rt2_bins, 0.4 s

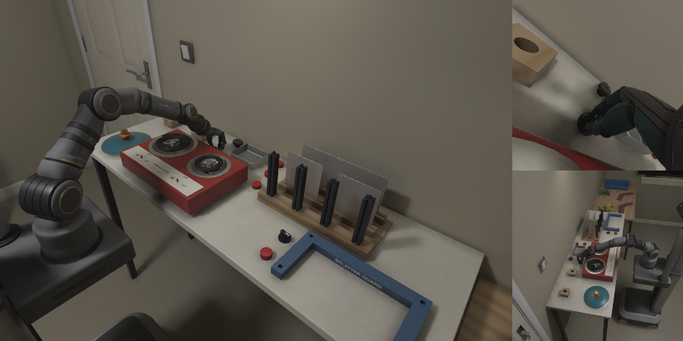R 661 95 901, 6 -2 -100, 96 -26 6, 8, tips 13 28 105, 17 49 106, 4 49 106. Base. Camera -57 -743 1543, 62 54 -56, 67 -74 2

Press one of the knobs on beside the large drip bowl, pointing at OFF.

0 123 129 176 127 130 169 255 129 138 124 128 123 125 128 128 127 128 128 128
